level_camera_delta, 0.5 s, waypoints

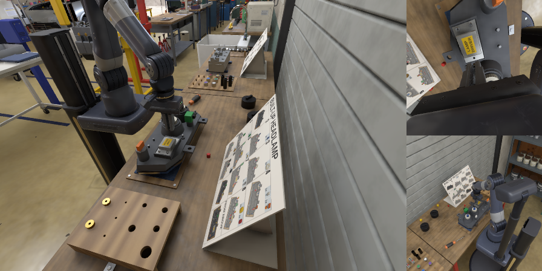R -138 413 573, 0 100 0, -97 0 25, 8. Base. Camera 1417, -2 63 78, 100 3 0

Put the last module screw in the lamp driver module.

R500515500500500500492 B500500500
